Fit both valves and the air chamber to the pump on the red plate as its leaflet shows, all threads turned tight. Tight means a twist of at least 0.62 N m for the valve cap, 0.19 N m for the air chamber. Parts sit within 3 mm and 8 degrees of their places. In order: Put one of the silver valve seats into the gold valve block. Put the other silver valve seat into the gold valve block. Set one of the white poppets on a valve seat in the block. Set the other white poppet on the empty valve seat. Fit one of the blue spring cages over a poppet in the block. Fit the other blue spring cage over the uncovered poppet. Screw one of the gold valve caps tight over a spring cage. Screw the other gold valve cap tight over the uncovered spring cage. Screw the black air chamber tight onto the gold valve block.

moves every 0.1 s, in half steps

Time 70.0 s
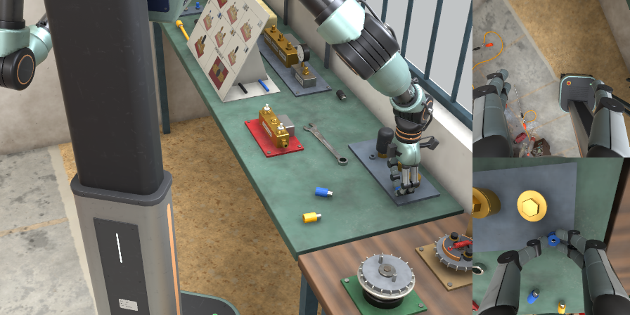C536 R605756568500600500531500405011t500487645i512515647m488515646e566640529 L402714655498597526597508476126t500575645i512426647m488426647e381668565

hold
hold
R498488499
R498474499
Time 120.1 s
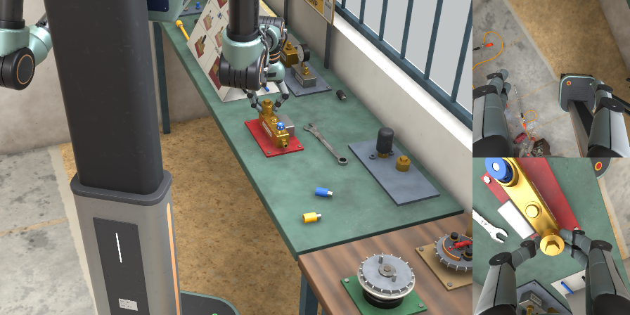C536 R526745646499600500404499528024t500479644i512520646m488520646e509673570 L402714655498597526597508476126t500575645i512426647m488426647e381668565

R498496499500608500500
R498496499500610500500t500531484i500475490m500475490
R498498499500612500500
R500496500500610500500
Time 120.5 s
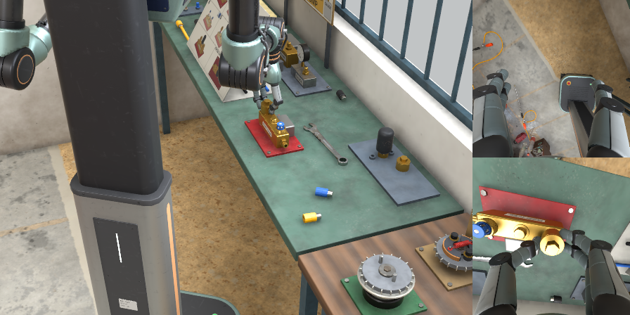C536 R526745646499600500455500589025t500478644i512520646m488520646e509673570 L402714655498597526597508476126t500575645i512426647m488426647e381668565

R500496500498610499500
R500498500498608499500
R500498500500612500500
R500496500500610500500
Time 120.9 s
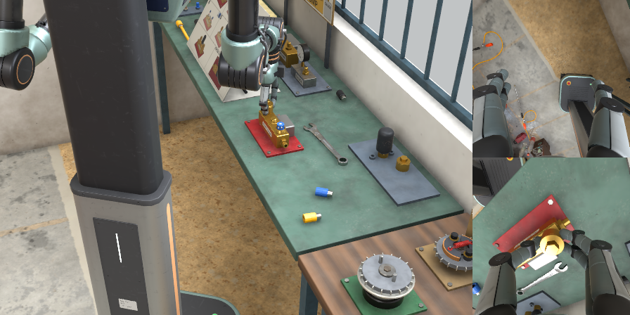C536 R526745646499600500535500594025t500478644i512520646m488520646e508673570 L402714655498597526597508476126t500575645i512426647m488426647e381668565

R502496501500612500500
R502498501500608500500
R503498500500608500500
R503496500500608500500
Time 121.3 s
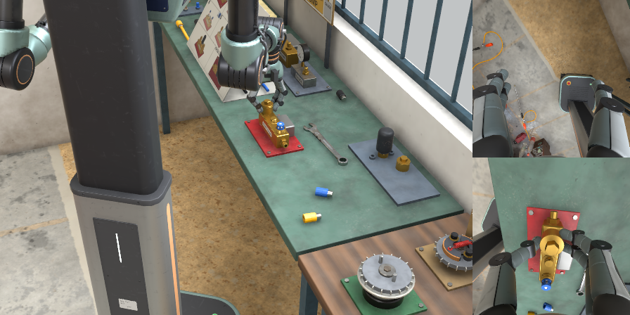C536 R525745646499600500592500538025t500478644i512520646m488520646e508673570 L402714655498597526597508476126t500575645i512426647m488426647e381668565

R503498500498612499500
R503498500500612500500
R504496498500612500500
R504498498500610500500
